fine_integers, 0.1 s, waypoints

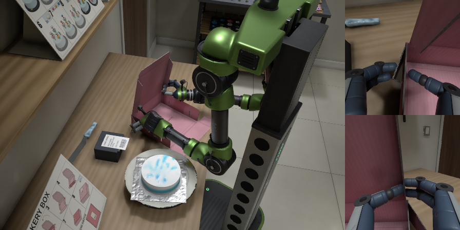R 510 -111 135, 100 0 1, 0 -100 0, 0, tips 0 -4 127, 12 10 129, -12 10 130. L 499 134 39, 71 -1 -71, -1 -100 0, 26, tips 0 19 129, 12 -18 131, -12 -29 131. Base. Camera -281 1068 1221, 38 -63 -68, -83 -56 5
51037,-11109,13543,22071,9,22337,0,0,-356,12662,1151,990,12914,-1151,993,12998,49900,13402,3898,29006,-192,12044,2570,0,1897,12917,1151,-1832,13065,-1152,-2933,13089,0,0,0

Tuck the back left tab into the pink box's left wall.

51018,-11148,13389,22102,-17,22324,0,0,343,12042,1151,217,12507,-1151,-129,12235,49947,13002,3933,29004,-190,12035,1725,0,1256,12916,1151,-1208,13069,-1151,-2948,13082,0,-6,-5
